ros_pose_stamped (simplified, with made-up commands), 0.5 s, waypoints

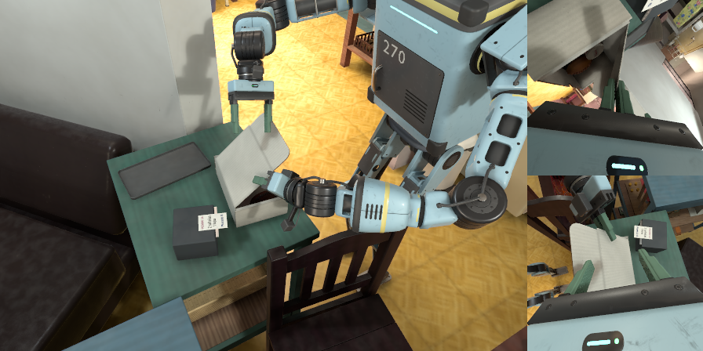R 551 -19 253, 24 57 -79, 96 -5 26, 80. L 571 67 144, 34 -85 -40, 66 -8 75, 5. Base. Camera 837 669 856, -29 -63 -72, -91 42 0
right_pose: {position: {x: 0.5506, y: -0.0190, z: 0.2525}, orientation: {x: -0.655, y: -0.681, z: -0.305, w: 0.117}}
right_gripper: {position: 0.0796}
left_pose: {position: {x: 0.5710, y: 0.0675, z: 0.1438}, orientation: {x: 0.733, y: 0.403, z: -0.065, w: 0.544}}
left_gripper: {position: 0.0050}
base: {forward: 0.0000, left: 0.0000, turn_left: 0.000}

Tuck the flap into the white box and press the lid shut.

right_pose: {position: {x: 0.5190, y: 0.0069, z: 0.2096}, orientation: {x: -0.692, y: -0.655, z: -0.262, w: 0.156}}
right_gripper: {position: 0.0825}
left_pose: {position: {x: 0.5710, y: 0.0674, z: 0.1444}, orientation: {x: 0.732, y: 0.403, z: -0.068, w: 0.546}}
left_gripper: {position: 0.0047}
